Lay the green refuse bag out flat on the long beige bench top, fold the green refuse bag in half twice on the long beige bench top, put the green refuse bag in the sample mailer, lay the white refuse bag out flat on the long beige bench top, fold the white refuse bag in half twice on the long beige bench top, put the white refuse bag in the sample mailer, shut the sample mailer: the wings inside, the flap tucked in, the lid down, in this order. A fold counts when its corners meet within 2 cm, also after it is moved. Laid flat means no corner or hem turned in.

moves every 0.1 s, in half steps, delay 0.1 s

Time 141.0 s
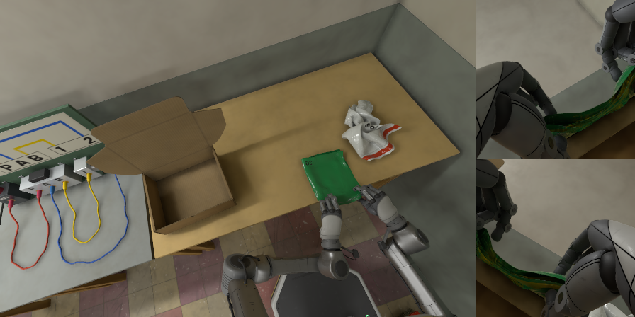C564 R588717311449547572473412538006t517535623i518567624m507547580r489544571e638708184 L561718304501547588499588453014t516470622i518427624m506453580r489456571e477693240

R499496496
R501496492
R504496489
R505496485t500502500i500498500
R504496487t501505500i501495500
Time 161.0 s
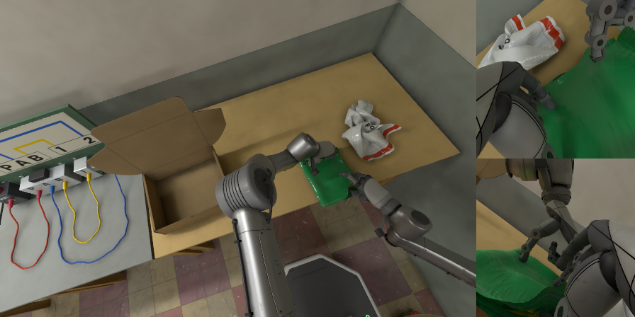C564 R580713319461575554457433561042t513512628i516591632m507547580r489543571e678700223 L562718344501600501407501462046t512492633i516406635m506453581r489457571e491615285

hold
Li499500500
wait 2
Li500500499
L498500499500498500500
Lt500500501
L497500501500496500500
L497500501500494500500
L497500501500494500500
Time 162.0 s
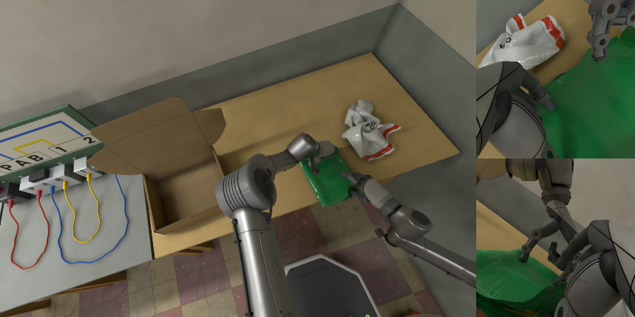C564 R580713319461575554457433561043t513511628i516591632m507547580r489543571e678700222 L562718344501600501408501461046t512492633i516406634m506453581r489457571e491615285

L497500501500496500500
L497500501
L497500501501498498500
L498500499t500501499
hold
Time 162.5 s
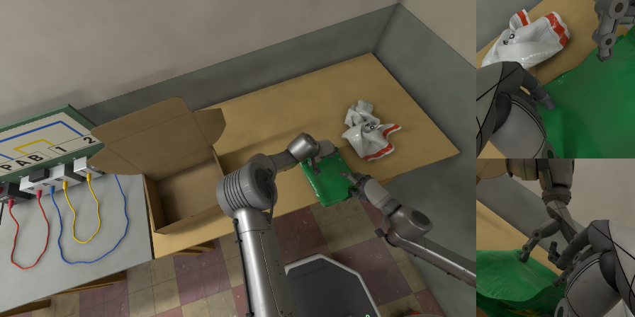C564 R580713318461575554457433561043t513511628i516591632m507547580r489543571e678700222 L562718345501600500410501457046t512492634i516406634m506453581r489457571e492614285

hold
hold
R499500496 Li500500501
R500496494
R502492492502500501500 Lt500500501
